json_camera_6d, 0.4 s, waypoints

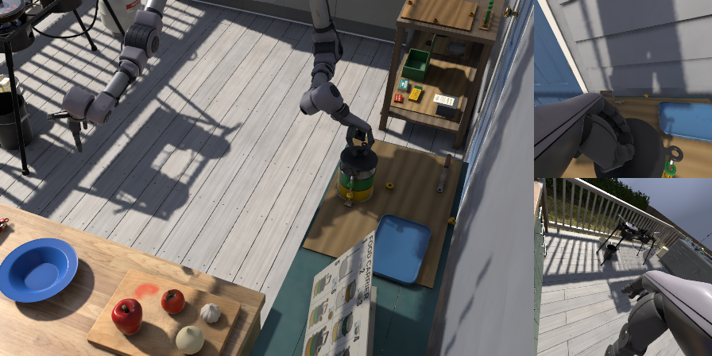R -607 -128 1867, -6 78 62, -35 -60 72, 96, tips 15 -12 123, 26 105 124, 5 106 125, -16 106 122, -40 102 103. L 308 -87 1931, 6 93 36, -99 11 -11, 17, tips 16 -31 123, 22 -63 125, 5 -63 125, -12 -43 56, -28 -41 50. Base. Camera 1500, 1 -70 -71
{"right": {"position": [-0.607, -0.128, 1.867], "rotation": [-0.936, 0.170, -0.309, -0.347, -0.601, 0.720], "gripper": 0.096, "thumb": [0.015, -0.012, 0.123], "index": [0.026, 0.105, 0.124], "middle": [0.005, 0.106, 0.125], "ring": [-0.016, 0.106, 0.122], "little": [-0.040, 0.102, 0.103]}, "left": {"position": [0.308, -0.087, 1.931], "rotation": [0.145, 0.346, -0.927, -0.987, 0.108, -0.114], "gripper": 0.017, "thumb": [0.016, -0.031, 0.123], "index": [0.022, -0.063, 0.125], "middle": [0.005, -0.063, 0.125], "ring": [-0.012, -0.043, 0.056], "little": [-0.028, -0.041, 0.050]}, "base": [0.000, 0.000, 0.000]}

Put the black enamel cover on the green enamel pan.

{"right": {"position": [-0.607, -0.128, 1.867], "rotation": [-0.936, 0.171, -0.309, -0.347, -0.601, 0.720], "gripper": 0.096, "thumb": [0.015, -0.012, 0.123], "index": [0.026, 0.105, 0.124], "middle": [0.005, 0.106, 0.125], "ring": [-0.016, 0.106, 0.122], "little": [-0.040, 0.102, 0.103]}, "left": {"position": [0.308, -0.087, 1.933], "rotation": [0.123, 0.361, -0.924, -0.990, 0.104, -0.091], "gripper": 0.003, "thumb": [0.019, -0.055, 0.114], "index": [0.021, -0.050, 0.121], "middle": [0.005, -0.051, 0.119], "ring": [-0.012, -0.043, 0.056], "little": [-0.028, -0.040, 0.051]}, "base": [0.000, 0.000, 0.000]}
